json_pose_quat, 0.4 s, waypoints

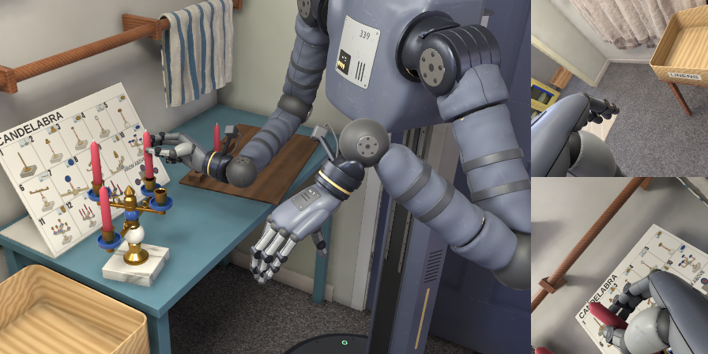R 478 -273 267, 99 -12 4, -13 -98 12, 13, tips 19 33 124, 24 62 126, 6 61 125, -10 43 56, -22 42 51. L 387 278 313, 0 0 -100, -100 0 0, 96, tips 15 12 123, 21 -105 124, 4 -107 125, -13 -107 122, -28 -104 102. Base. Camera 735 935 882, -36 -79 -49, -91 40 3
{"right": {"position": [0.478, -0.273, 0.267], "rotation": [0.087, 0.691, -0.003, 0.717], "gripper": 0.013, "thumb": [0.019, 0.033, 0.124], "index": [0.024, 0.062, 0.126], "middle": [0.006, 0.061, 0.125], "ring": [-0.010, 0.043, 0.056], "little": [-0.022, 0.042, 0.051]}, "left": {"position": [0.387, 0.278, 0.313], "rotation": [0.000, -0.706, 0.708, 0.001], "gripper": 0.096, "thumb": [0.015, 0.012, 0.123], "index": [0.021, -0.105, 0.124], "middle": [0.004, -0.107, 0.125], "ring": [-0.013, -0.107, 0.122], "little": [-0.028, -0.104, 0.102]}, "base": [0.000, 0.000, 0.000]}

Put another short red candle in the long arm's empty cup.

{"right": {"position": [0.479, -0.272, 0.256], "gripper": 0.000, "thumb": [0.019, 0.047, 0.119], "index": [0.022, 0.053, 0.123], "middle": [0.006, 0.055, 0.123], "little": [-0.021, 0.040, 0.052]}, "left": {"position": [0.387, 0.279, 0.313], "middle": [0.005, -0.106, 0.125]}}
